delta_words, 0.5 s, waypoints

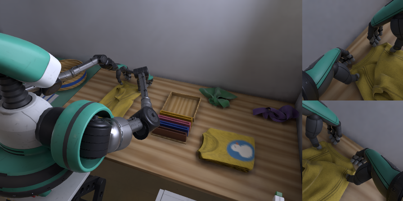R -85 821 1083, -15 98 9, 28 -4 96, 42, tips 15 18 124, 21 76 126, 4 76 125, -12 76 122, -28 78 109. L -187 818 1155, 14 99 -4, -69 6 -72, 43, tips 15 -18 124, 21 -76 125, 4 -76 125, -13 -76 122, -28 -78 109. Base. Camera 1680, -2 65 76, 100 3 0

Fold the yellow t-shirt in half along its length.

R down 4 away 1 open 1t500499500i500500500m500500500r500500500l500500500 L down 6 open 1t500500500i500500500l500500500 B500500500
